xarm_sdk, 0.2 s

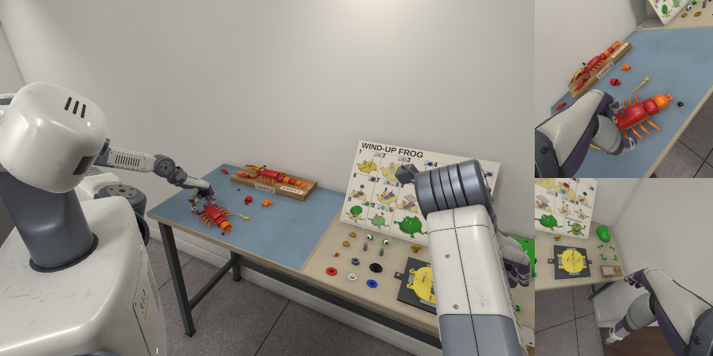R 633 -128 288, 0 0 -100, 100 0 0, 96, tips 15 -12 123, 21 106 124, 4 106 125, -13 107 122, -28 104 102. L 259 594 57, 6 -14 -99, -94 -35 -1, 31, tips 15 -15 125, 15 -79 125, 6 -43 74, -10 -40 66, -21 -39 60. Base. Camera 228 -386 685, 24 85 -48, 96 -29 -3
right.set_servo_cartesian([633.3, -128.1, 288.3, -180.0, 0.0, 90.0])
right.set_gripper_position(850)
right.move_thumb(14.9, -12.0, 123.1)
right.move_index(21.1, 105.6, 124.2)
right.move_middle(3.9, 106.3, 125.3)
right.move_ring(-12.5, 106.7, 121.6)
right.move_little(-28.1, 104.4, 102.2)
left.set_servo_cartesian([259.3, 593.5, 56.7, -179.7, -8.8, -69.3])
left.set_gripper_position(272)
left.move_thumb(15.2, -15.2, 124.6)
left.move_index(15.2, -78.6, 125.3)
left.move_middle(6.3, -43.3, 73.9)
left.move_ring(-9.7, -40.4, 65.7)
left.move_little(-21.0, -39.1, 59.5)
base.move(0.0, 0.0, 0.0)

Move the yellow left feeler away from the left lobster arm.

right.set_servo_cartesian([633.0, -128.6, 288.7, -180.0, 0.0, 90.0])
left.set_servo_cartesian([258.7, 597.6, 67.7, -179.8, -9.5, -64.8])
left.set_gripper_position(147)
left.move_thumb(15.2, -27.2, 124.5)
left.move_index(15.2, -66.6, 125.2)
left.move_middle(6.3, -43.5, 73.8)
left.move_ring(-9.8, -40.4, 65.8)
left.move_little(-21.1, -38.9, 59.3)
base.move(-0.1, -0.1, 0.0)
